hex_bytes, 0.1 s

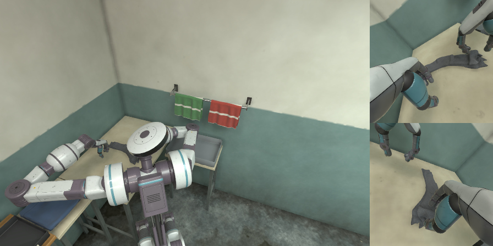R -403 1214 1206, 0 100 -1, -58 1 81, 44, tips 21 26 153, 30 90 155, 6 90 155. L -638 1172 1174, 0 100 0, -18 0 -98, 44, tips 22 -26 153, 30 -90 155, 6 -91 154. Base. Camera 2093, 0 59 80, 100 -1 0

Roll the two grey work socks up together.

7FE7F88137F47F880EA0C800800800800800800800800800800800800800800800A0B800800800800800800800800800800800800
